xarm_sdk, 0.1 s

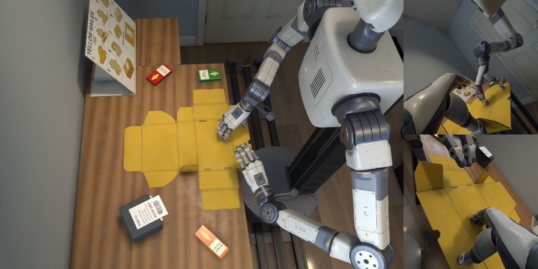R 316 -45 22, -8 -5 -100, 87 48 -9, 83, tips 15 -2 125, 21 96 126, 4 96 125, -12 97 122, -27 94 107. L 299 114 85, 24 -75 -62, -19 59 -79, 96, tips 15 13 123, 21 -106 124, 4 -106 125, -13 -107 122, -28 -104 102. Camera 568 620 1256, -8 -47 -88, -100 8 5
right.set_servo_cartesian([316.3, -44.7, 21.9, -174.8, 0.1, 119.0])
right.set_gripper_position(739)
right.move_thumb(15.2, -2.5, 124.6)
right.move_index(21.1, 95.9, 125.8)
right.move_middle(3.9, 96.0, 125.2)
right.move_ring(-12.3, 96.5, 121.6)
right.move_little(-27.3, 94.2, 107.3)
left.set_servo_cartesian([298.6, 113.6, 85.0, -128.1, 0.2, -162.1])
left.set_gripper_position(850)
left.move_thumb(14.7, 13.1, 122.7)
left.move_index(21.1, -105.7, 124.2)
left.move_middle(4.0, -106.2, 125.3)
left.move_ring(-12.5, -106.9, 121.5)
left.move_little(-28.1, -104.4, 102.2)

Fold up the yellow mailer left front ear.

right.set_servo_cartesian([313.6, -44.5, 14.9, -172.9, -0.2, 119.3])
right.set_gripper_position(756)
right.move_thumb(14.8, -3.3, 124.2)
right.move_index(21.1, 95.8, 125.8)
right.move_middle(5.5, 99.6, 126.8)
right.move_ring(-12.3, 96.1, 121.7)
right.move_little(-27.3, 96.5, 106.6)
left.set_servo_cartesian([299.1, 82.6, 93.4, -127.9, 0.1, -162.1])
left.move_thumb(15.7, 11.3, 123.6)
